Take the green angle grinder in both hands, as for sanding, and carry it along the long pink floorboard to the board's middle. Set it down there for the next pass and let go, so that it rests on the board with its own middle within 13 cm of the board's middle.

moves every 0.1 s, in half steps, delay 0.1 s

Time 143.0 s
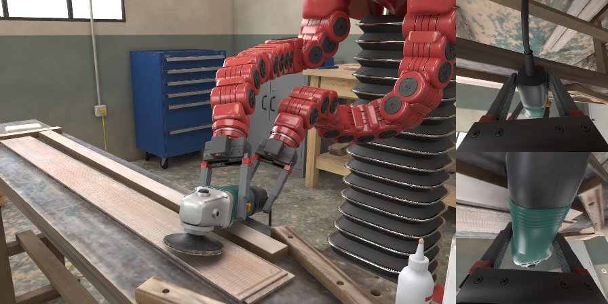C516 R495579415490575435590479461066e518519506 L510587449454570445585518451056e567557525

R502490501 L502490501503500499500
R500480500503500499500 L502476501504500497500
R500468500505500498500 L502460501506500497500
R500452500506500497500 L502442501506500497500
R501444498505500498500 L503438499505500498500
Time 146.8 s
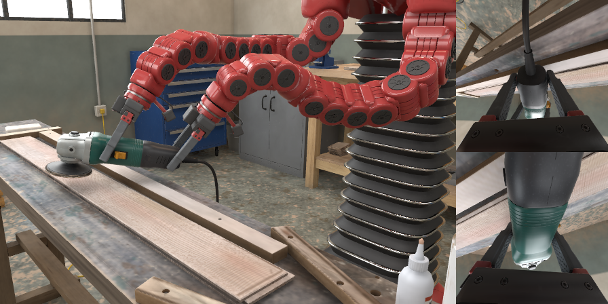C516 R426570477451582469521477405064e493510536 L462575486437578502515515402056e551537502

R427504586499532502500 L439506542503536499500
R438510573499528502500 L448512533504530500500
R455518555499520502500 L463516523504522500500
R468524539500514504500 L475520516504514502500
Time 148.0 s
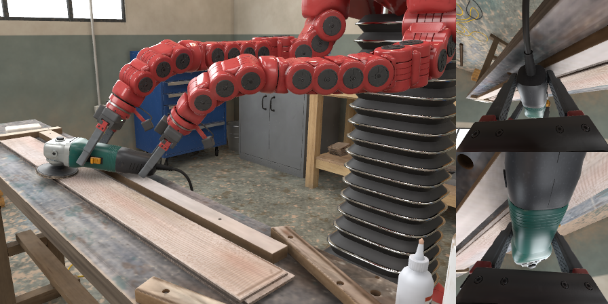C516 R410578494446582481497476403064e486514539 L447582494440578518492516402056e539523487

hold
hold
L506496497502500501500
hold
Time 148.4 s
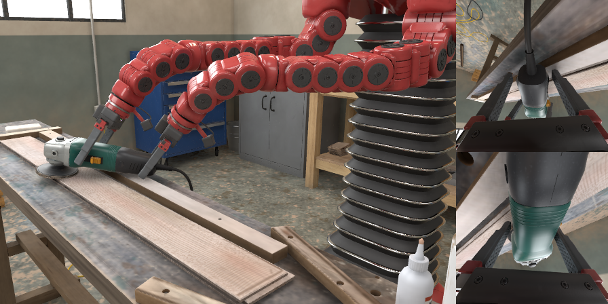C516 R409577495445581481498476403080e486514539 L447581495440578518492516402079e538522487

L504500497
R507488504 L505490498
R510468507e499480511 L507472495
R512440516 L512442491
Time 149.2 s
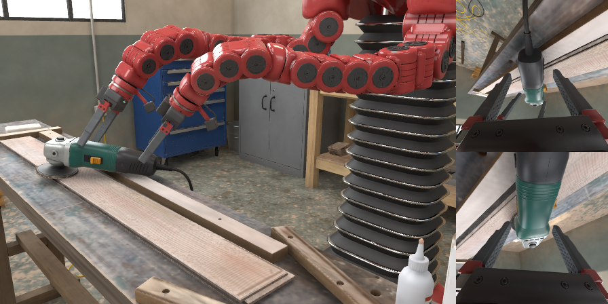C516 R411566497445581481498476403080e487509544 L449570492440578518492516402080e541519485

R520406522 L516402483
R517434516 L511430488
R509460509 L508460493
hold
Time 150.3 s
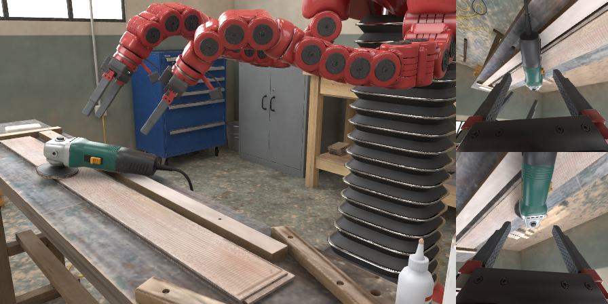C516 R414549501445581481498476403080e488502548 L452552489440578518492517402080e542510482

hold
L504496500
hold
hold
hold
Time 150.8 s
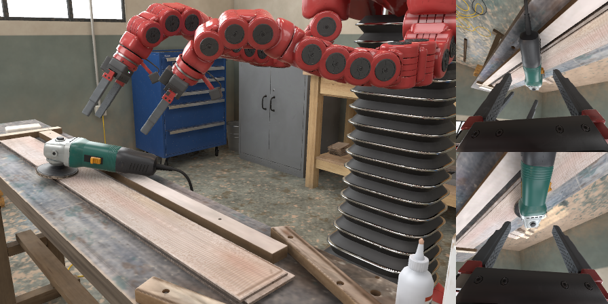C516 R415549501445581481498476403080e489502548 L452552489440578518492517402080e542510482

hold
hold
hold
hold
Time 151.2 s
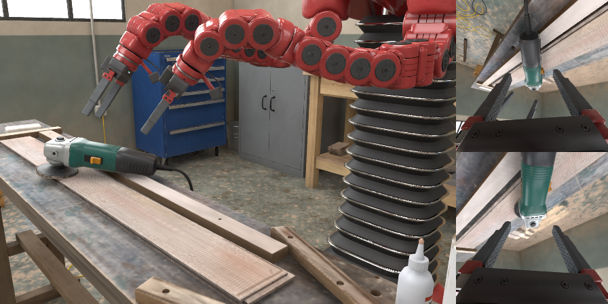C516 R415549501445581481498476403080e489502548 L452552489440578518492517402080e542510482

hold
hold
hold
hold
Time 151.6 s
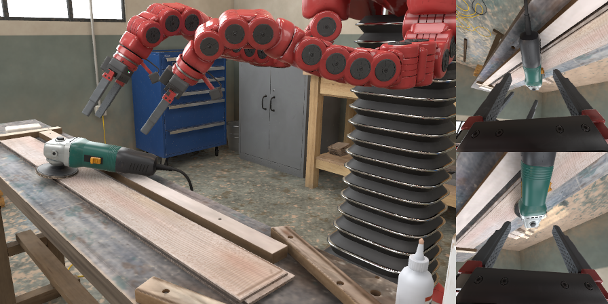C516 R415549501445581481498476403080e489502548 L452552489440578518492517402080e542510482

done
